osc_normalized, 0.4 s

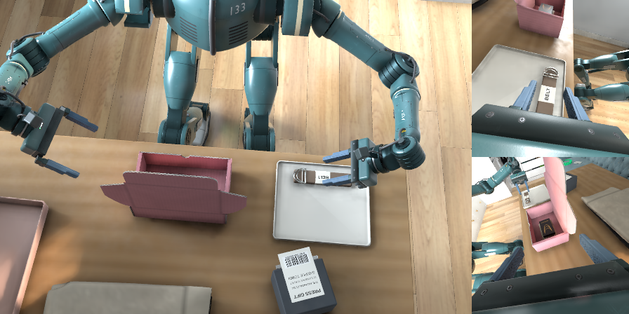R 517 -259 201, 13 81 -57, 99 -16 0, 110. L 455 318 56, -1 -79 -62, -100 1 0, 54. Base. Camera 1060 122 1315, -44 -3 -90, -8 100 1

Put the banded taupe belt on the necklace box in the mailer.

[0.000, 0.000, 0.000, 0.000, 0.000, 0.000, -1.00, -0.003, -0.063, -0.180, 0.000, 0.000, 0.000, 0.03, 0.000, 0.000, 0.000]
